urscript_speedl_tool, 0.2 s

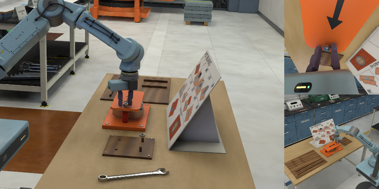R -26 554 1644, 1 100 -1, 91 0 41, 27. Base. Camera 641, 1 30 95, 100 -4 0

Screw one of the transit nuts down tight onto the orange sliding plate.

speedl(in_tool([0.024, -0.004, -0.001, -0.05, 0.00, -2.11]), a=5)
rq_move(160)
set_base([0.000, 0.000, 0.00])
